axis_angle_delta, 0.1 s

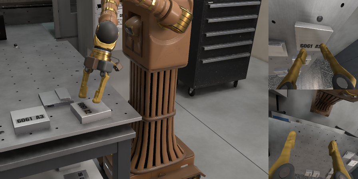R 363 -123 293, 0 0 -100, 0 100 0, 100. L 546 524 64, 38 22 -90, -50 86 0, 42. Camera 819 1378 511, -41 -81 -43, -90 44 3

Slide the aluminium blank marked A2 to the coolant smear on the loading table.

right rotation: 0.84 -0.52 0.12 0.1
left position: 0.0 0.0 -0.6
